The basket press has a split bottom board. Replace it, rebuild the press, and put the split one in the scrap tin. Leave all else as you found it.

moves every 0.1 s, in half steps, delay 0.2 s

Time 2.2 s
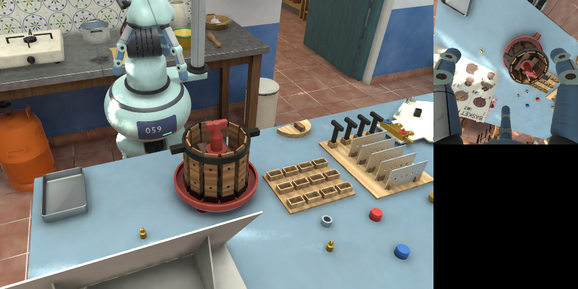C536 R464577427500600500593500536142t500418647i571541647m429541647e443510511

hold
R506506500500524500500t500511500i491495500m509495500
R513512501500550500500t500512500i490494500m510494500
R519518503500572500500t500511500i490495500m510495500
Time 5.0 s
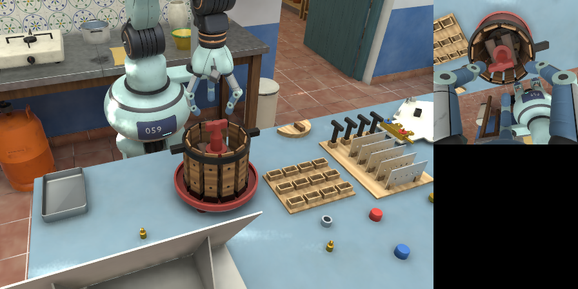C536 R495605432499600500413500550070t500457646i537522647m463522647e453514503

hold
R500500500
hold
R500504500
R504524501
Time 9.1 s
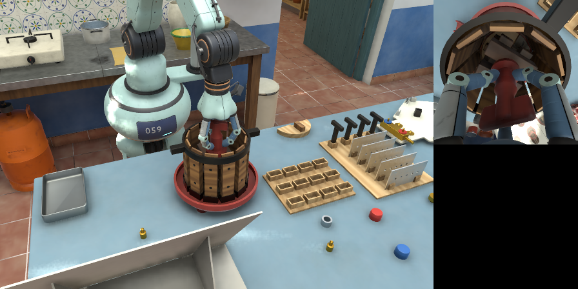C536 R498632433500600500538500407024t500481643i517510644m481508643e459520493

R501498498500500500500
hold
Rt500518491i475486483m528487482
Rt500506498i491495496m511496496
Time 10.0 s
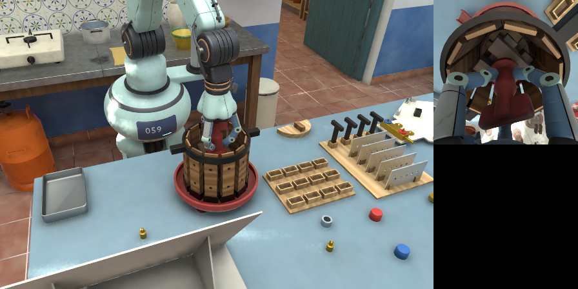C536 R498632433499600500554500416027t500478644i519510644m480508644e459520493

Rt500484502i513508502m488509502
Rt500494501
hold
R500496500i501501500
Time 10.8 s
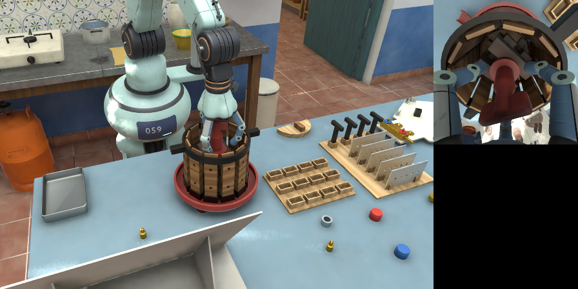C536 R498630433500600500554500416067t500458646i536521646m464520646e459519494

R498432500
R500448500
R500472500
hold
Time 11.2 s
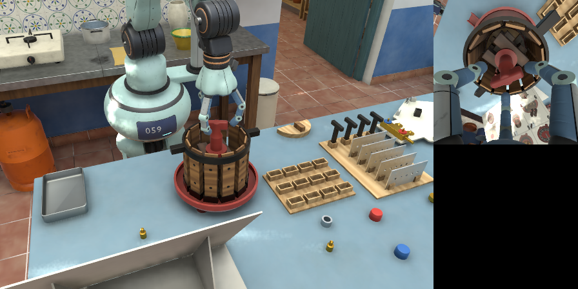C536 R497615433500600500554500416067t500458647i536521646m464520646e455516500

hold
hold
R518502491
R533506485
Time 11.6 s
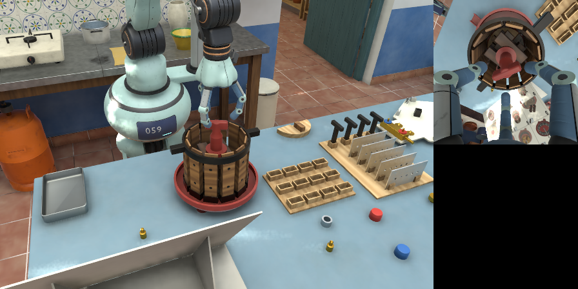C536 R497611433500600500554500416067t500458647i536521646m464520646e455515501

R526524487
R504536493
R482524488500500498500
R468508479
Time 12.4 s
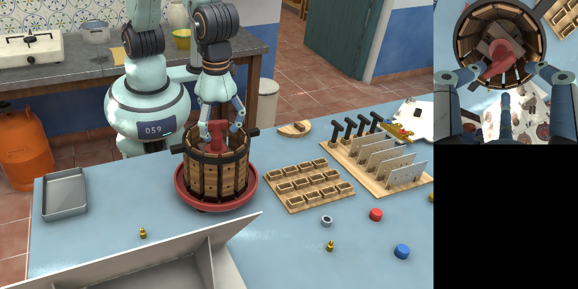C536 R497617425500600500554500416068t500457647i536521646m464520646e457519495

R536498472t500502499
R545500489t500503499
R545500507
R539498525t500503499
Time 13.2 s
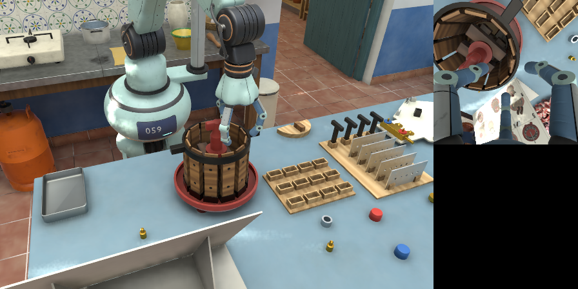C536 R509616422500600500554500416065t500461646i536521646m464520646e463523490

R460498523t500496501
R453498508t500496501
R456500489t500496501
R464500472t500497501
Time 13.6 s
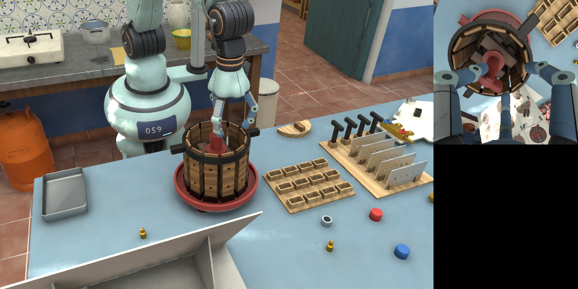C536 R503616430500600500554500416066t500460646i536521646m464520646e459519496

R477500460
R494500454
R513498455
R528500464t500502499
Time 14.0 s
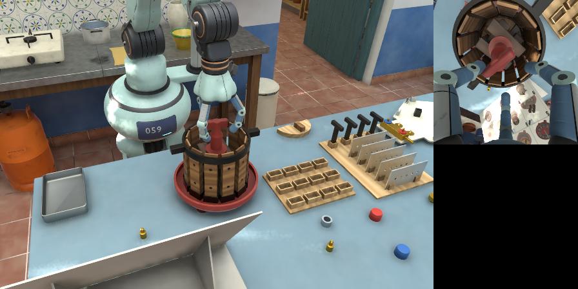C536 R497616425500600500554500416069t500455647i536521646m464520646e457519495

R540500479t500504499
R547498496t500505499
R545498515t500505499
R537500530t500504499
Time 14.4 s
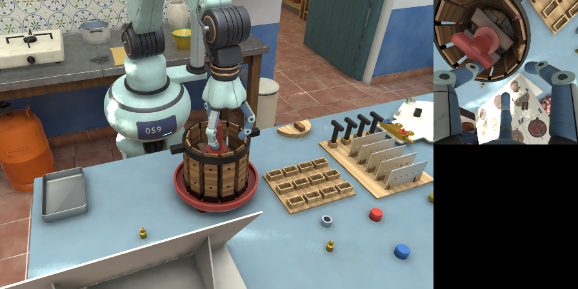C536 R503616418500600500554500416069t500455647i536521646m464520646e461523488

R519500543t500502500
R502498547
R484498543t500498501
R467500533t500496501
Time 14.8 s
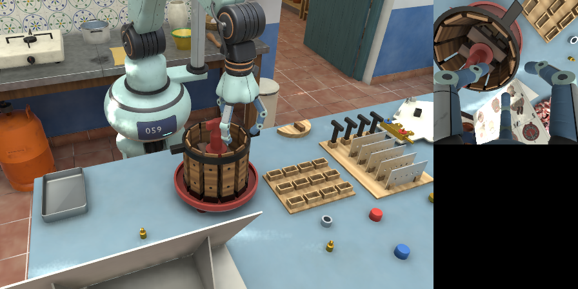C536 R509615424500600500554500416065t500462646i536521646m464520646e463523491

R457500517t500495501
R452500500t500495501
R458498480t500496500
R468498465t500497500
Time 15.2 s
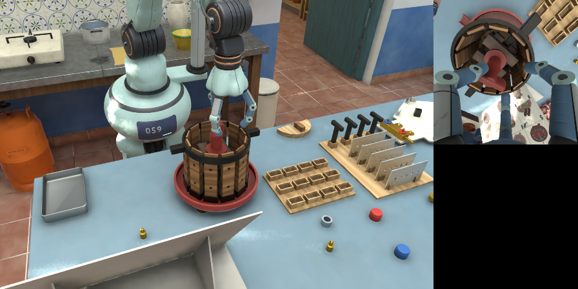C536 R502615430500600500554500416066t500460647i536521646m464520646e459518497

R485500456
R503500454
R521500460t500502500
R534500471t500503500
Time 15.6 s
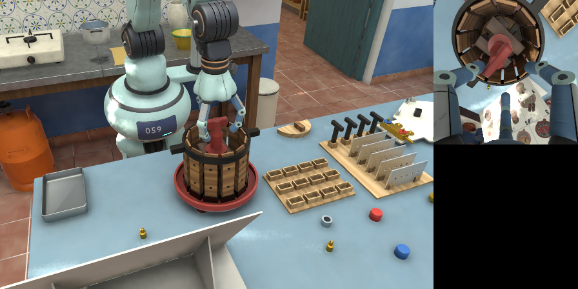C536 R497615424500600500554500416069t500455647i536521646m464520646e457519494

R544500487t500504499
R546500503t500505499
R541500523t500505499
R530498536t500504500
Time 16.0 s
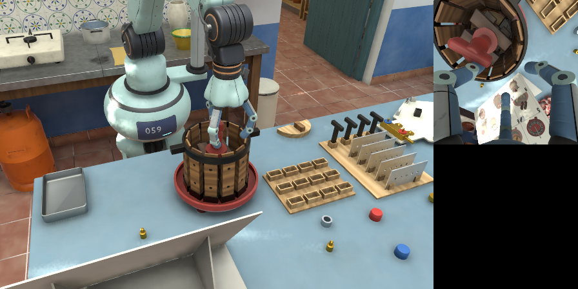C536 R503615418500600500554500416070t500454647i536521646m464520646e461523488

R514498546
R495500547t500499501
R475500539t500497501
R462500528t500496501
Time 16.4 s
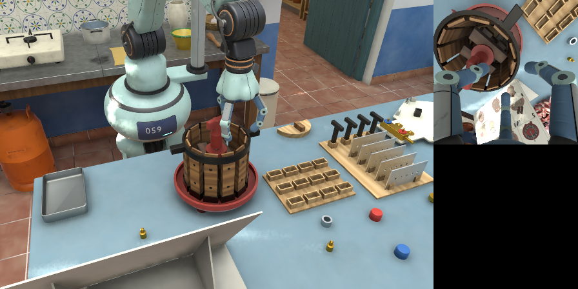C536 R509615425500600500554500416064t500463646i536521646m464520646e463522492

R455498510t500495501
R454498491t500495500
R462500475t500496500
R474500461
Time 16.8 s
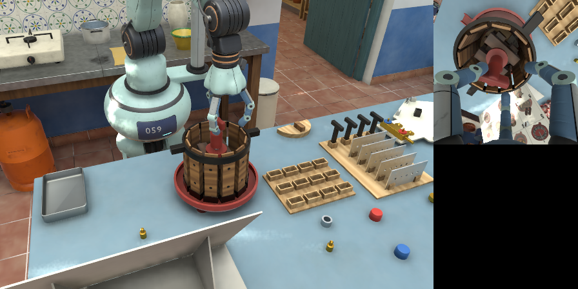C536 R501615430500600500554500416066t500459647i536521646m464520646e458518497

R490498455
R509500456t500501500
R527500462t500502500
R537500474t500504499
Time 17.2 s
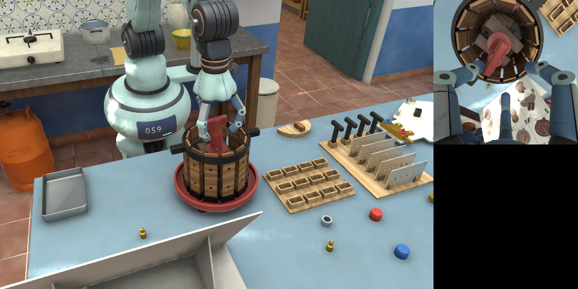C536 R497614422500600500554500416070t500454647i536521646m464520646e457519494

R528500487
Rt500505499
Rt500504500
Rt500504500
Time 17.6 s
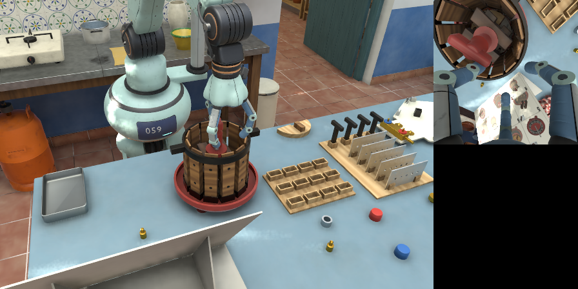C536 R503614417500600500554500416068t500456646i536521646m464520646e461523488

R500496500
R493480504
R488466516
R481474546t500499500
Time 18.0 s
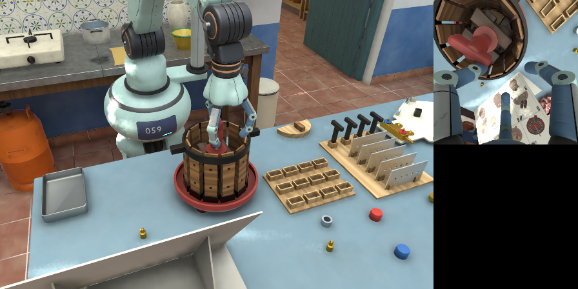C536 R502614417500600500554500416066t500459646i536521646m464520646e461523489

R479490571t500498500
R482496567
R488498549
R494500524
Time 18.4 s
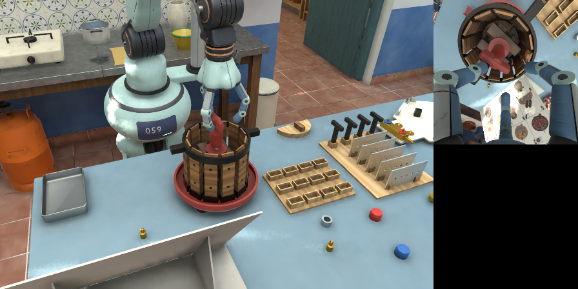C536 R498609428500600500554499416067t500459646i536521646m464520646e456517497

hold
hold
hold
R500518500
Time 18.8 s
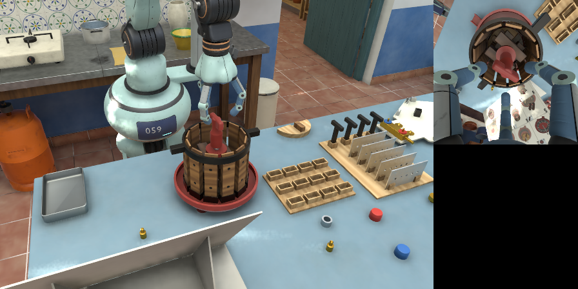C536 R497609433500600500554500416067t500458646i536521646m464520646e454515502

R500538500t500506500i495497500m504498500
R502552500t500510500i491495500
R500556500t500506500i496497500m504498500
R500552500t500504500i496497500m504498500
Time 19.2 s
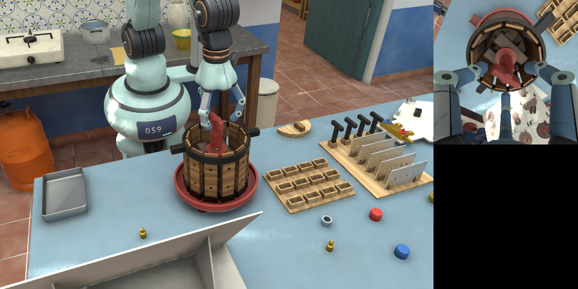C536 R497614433500600500554500416063t500461646i534520647m466520646e455516501

R500548500t500498500i497498500m504498500
R500544500t500498500m504498500
R500534500t500503499i496498499m503498499
R500520500t500512497i488493496m512493496
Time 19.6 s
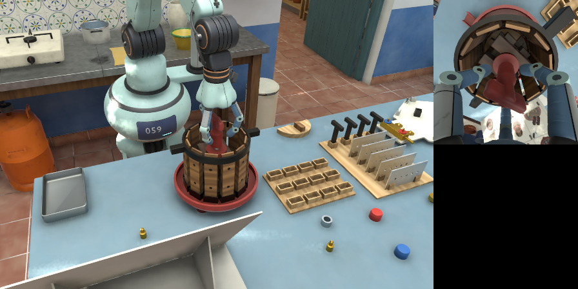C536 R497626433500600500554500416052t500465646i529516646m470517646e457518496

Rt500503499i496498499m504498499
Rt500509498i488493496m513492496
Rt500500501i499499501m501499501
Rt500512497i486492494m513492495
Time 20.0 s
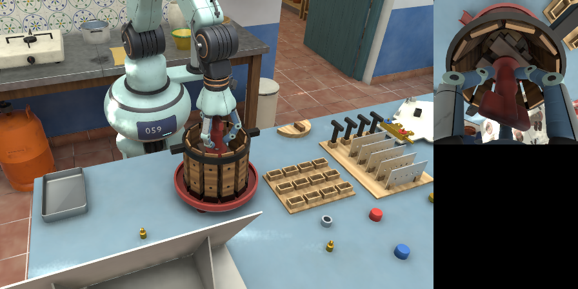C536 R497629433500600500554500416036t500471645i521512644m478513644e458519495

Rt500521491i475485484m524486485
Rt500528485i467481474m533482475
Ri467482474
Rt500523486
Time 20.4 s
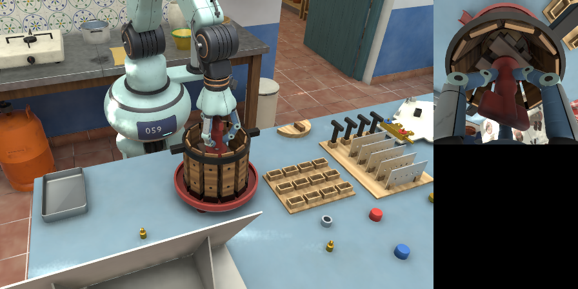C536 R497629433500600500554500416025t500479643i518510644m482509644e458519495

Rt500522487
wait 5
R500496502
hold
hold
R500496502500456500500
R500496502500410500500
R499496502500392500500m532486476
R498496500498392500500
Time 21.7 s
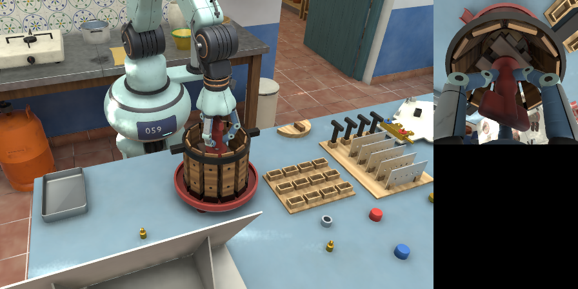C536 R497629433500600500564500423023t500480643i517510644m482508643e458519495

R498496500498392500500
R499496502499392502500
R499496502500392502500
R499496502500394500500
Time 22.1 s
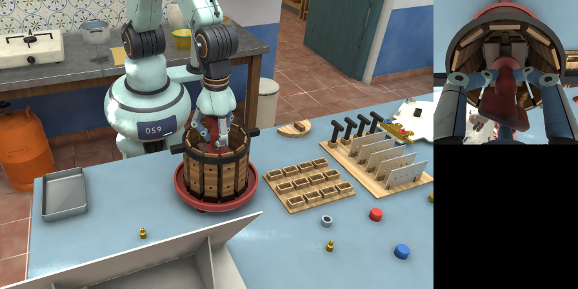C536 R497629433500600500599500483023t500480643i516510644m482508643e458519495

R499496502500392500500m533487476
R499496502498392500500
R500496500498392500500
R500498500500394500500
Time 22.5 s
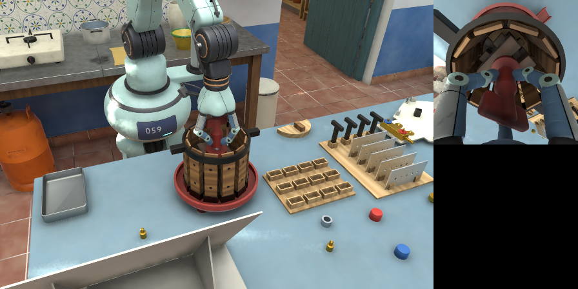C536 R497629433500600500574500568023t500480643i516510644m482508643e458519495

R498498500500392500500
R498496500498402500500
R500494500498438500500
R500490500
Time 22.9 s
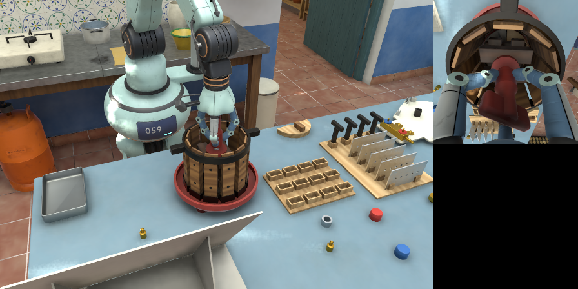C536 R497629433500600500501500600023t500480643i517510644m483509643e458519495

R498488500
R500488500t500521488i468481474m533488476
hold
hold
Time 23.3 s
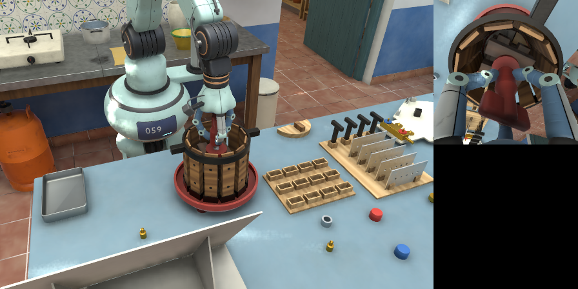C536 R497628433500600500474500596023t500480643i517510644m483509643e458518496

R499498502
hold
R500496500
R500482500
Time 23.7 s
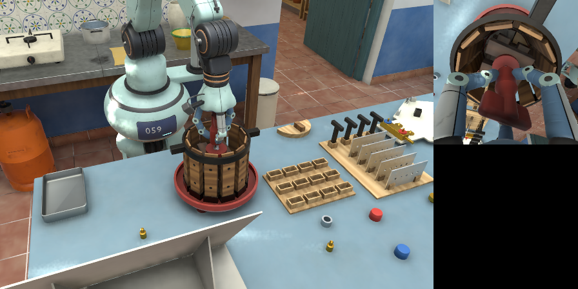C536 R497627433500600500474500597024t500480643i518509644m483510643e458518496

R498466500
R492458494i466482473
R484456479500504500500
R463470452500510500500
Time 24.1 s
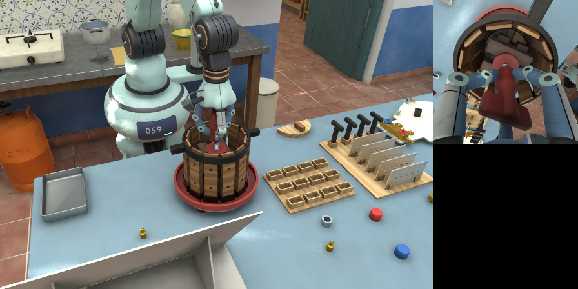C536 R497624433500600500474500597024t500480643i518509644m484510643e457517497

R439486423500514500500
R427494407500518502500
R423496402500520502500
R423506402500522500500
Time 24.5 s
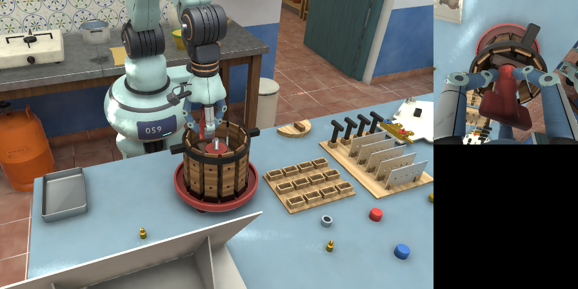C536 R489617423500600500481500598023t500480643i518509644m483510643e454518494

R427524407498522500500
R440560427498524500500
R463594452498526500500
R481616476498524500500i466483472
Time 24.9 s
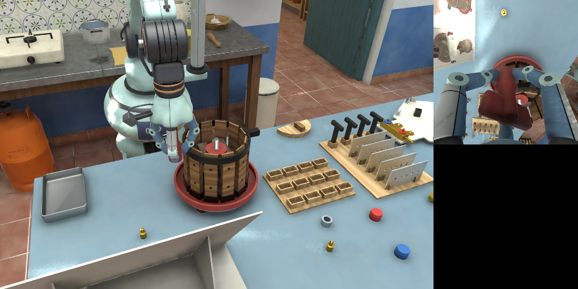C536 R472620402500600501497499600023t500480643i518509644m484510643e452526480

R494622493498520500500
R500622502498520500500
R505612503498518500500
R503588503498514500500
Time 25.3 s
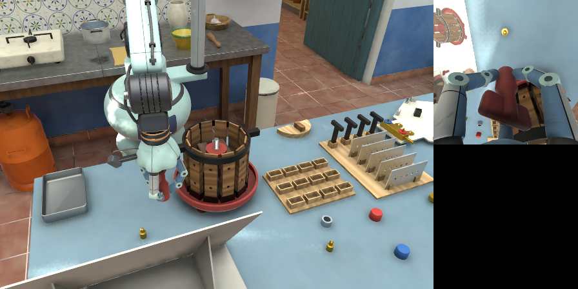C536 R467643395500600501514499599023t500480643i518509644m484510643e452537468

R502556501498510500500
R500526502
R500506502
hold
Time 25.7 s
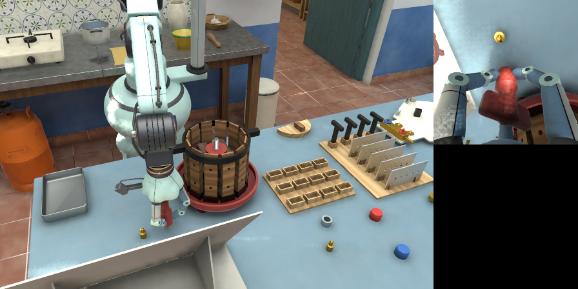C536 R467662395500600500524500597023t500480643i518510644m484510643e454545462

hold
R500506500
R500514500500498500500t500520489i465483472
R502516500
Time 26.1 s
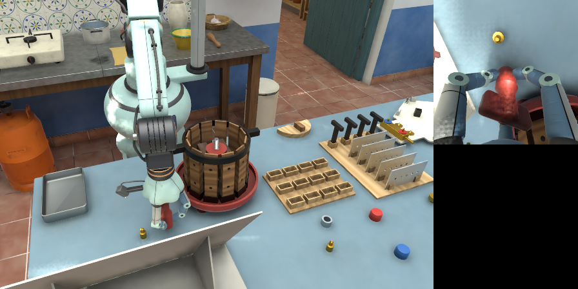C536 R467664395500600500525500597023t500480643i518510644m483510643e454546461

R502512500500498500500
R500508500
hold
hold
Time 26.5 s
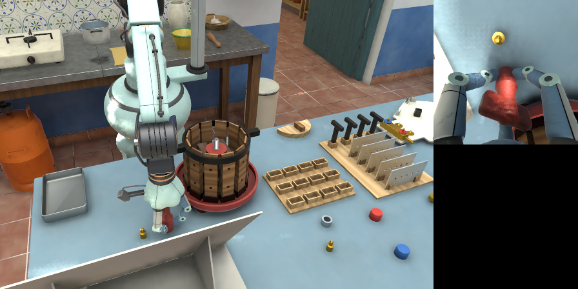C536 R467667395500600500525500597023t500480643i517510644m483510643e454548460

Rt500516492i472487480m525489484
Rt500505498i489495495m510496496
Rt500499500i501500500m499500500
Rt500497500i502501500m498502500
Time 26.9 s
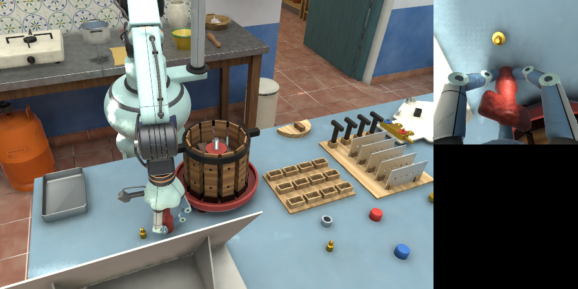C536 R467668395500600500524500597024t500480643i517510644m483510643e454548460

Rt500496500i504502500m497503500
R500502500t500482502i517510502m484510502
Rt500480502i518511502m481511502
Rt500486502i514508502m486508502
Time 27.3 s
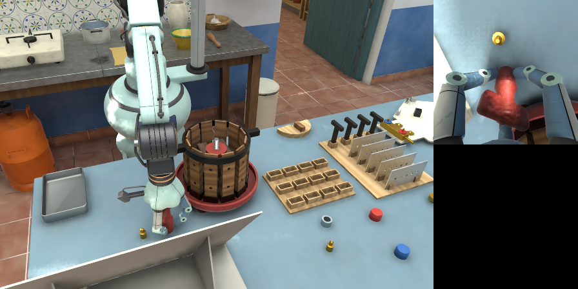C536 R467668395500600500524500597030t500476643i520511644m480511644e454548460

Ri506504501
Rt500499501
R500496500
R500476500
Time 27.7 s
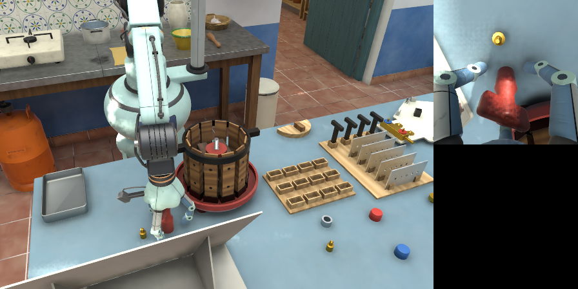C536 R467668395500600500524500597067t500459646i536520646m464521646e454548460

R498452500
R498430500
R500414500i499499500
R500406500500498500500t500504500i494497499m505497500
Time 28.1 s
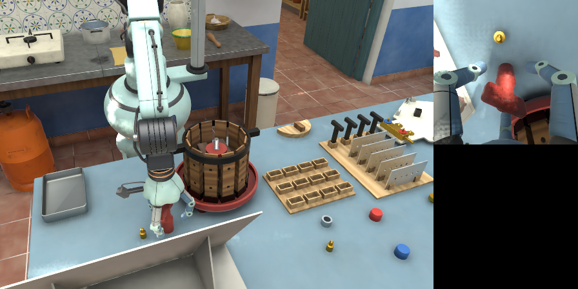C536 R467663395500600500524500597068t500458646i537521647m464521646e454545462

R500402502t500501500i499500500m500500501
R503390505502498500500t500505500i494497499m506497500
R509384512502496500500t500499500i502501500m499501500
R527396534
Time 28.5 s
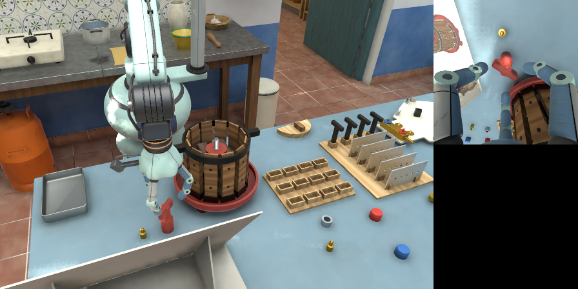C536 R467643395500600499523501597062t500460647i533519646m466519646e452536469

R548418558500496500500
R564448581500494500500
R573478591
R576496596502496501500
